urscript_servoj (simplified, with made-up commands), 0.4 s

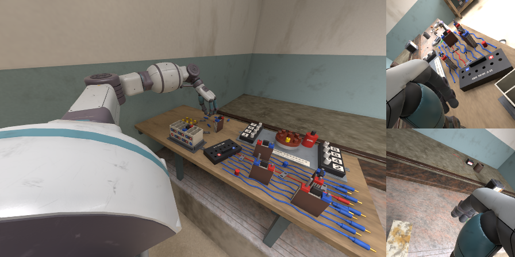R joints 115 39 -45 99 57 -106 42, 805 -215 359, 0 0 -100, 100 -1 0, 119, tips 21 -14 152, 30 130 154, 6 130 155. L joints 101 99 -67 81 132 -77 -85, 535 751 161, 17 2 -99, -48 87 -7, 16, tips 21 -40 154, 33 -75 155, 9 -76 155. Torso joints 344. Base. Head 70 31. Camera 193 84 497, 29 80 -52, 94 -34 0
right: servoj([1.9985, 0.6881, -0.7768, 1.7283, 1.0015, -1.8422, 0.7244])
right: rq_move(0)
right: set_thumb([0.021, -0.014, 0.152])
right: set_index([0.030, 0.130, 0.154])
right: set_middle([0.006, 0.130, 0.155])
left: servoj([1.7658, 1.7341, -1.1651, 1.4093, 2.3093, -1.3494, -1.4889])
left: rq_move(222)
left: set_thumb([0.021, -0.040, 0.154])
left: set_index([0.033, -0.075, 0.155])
left: set_middle([0.009, -0.076, 0.155])
set_torso([0.344])
set_base([0.000, 0.000, 0.0000])
set_head([1.2221, 0.5439])

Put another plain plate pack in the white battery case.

right: servoj([1.9982, 0.6889, -0.7756, 1.7294, 1.0029, -1.8426, 0.7251])
left: servoj([1.7776, 1.5324, -1.0687, 1.1842, 2.1873, -1.4447, -1.5055])
left: set_thumb([0.021, -0.039, 0.153])
left: set_index([0.033, -0.075, 0.154])
left: set_middle([0.009, -0.076, 0.154])
set_base([0.000, 0.000, -0.0002])
